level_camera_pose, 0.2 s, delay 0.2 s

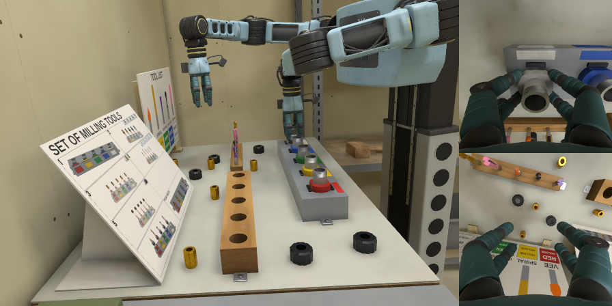R -100 140 1060, 0 100 0, 20 0 -98, 61, tips 19 -39 131, 19 38 132, -19 38 132, -19 -38 132. L 195 288 1105, 0 100 0, -3 0 -100, 32, tips 19 24 130, 19 -24 130, -19 -24 130, -19 24 130. Base. Camera 376, -3 29 96, 100 9 0
R475535515500600500520500402061t500500500i500500500m500500500r500500500 L549572526500600500497500400032t500500500i500500500m500500500r500500500 B500500500

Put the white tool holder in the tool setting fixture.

Rt500500499 L549576526500600500497500400017t499473488i502543474m502542475r502458475
